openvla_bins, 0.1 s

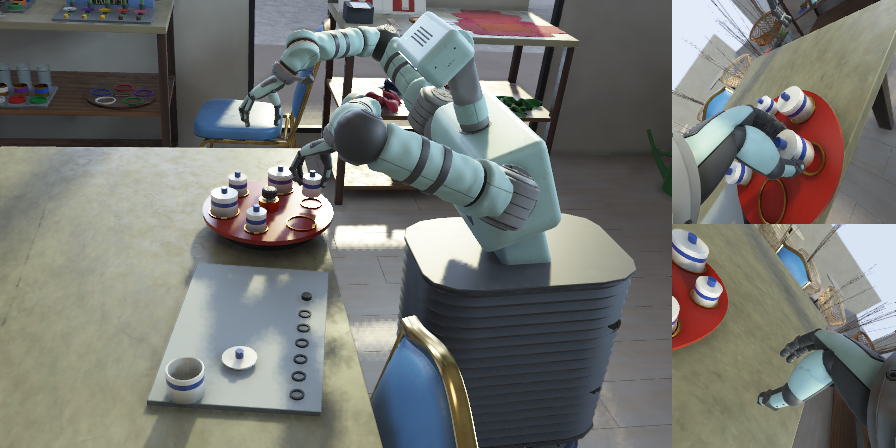R -182 -251 1724, -7 88 48, -97 6 -25, 57, tips 13 4 105, 17 74 105, 3 74 105. L -53 -95 1557, -7 88 47, 96 19 -21, 35, tips 13 -15 104, 18 -63 105, 3 -63 105. Base. Camera 765, 7 -88 -48

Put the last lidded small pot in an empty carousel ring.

128 128 128 128 128 128 182 128 128 128 128 128 128 128 128 128 128 130 129 128 128 128 64 128 128 128 128 128 128 128 128 128 128 128 128
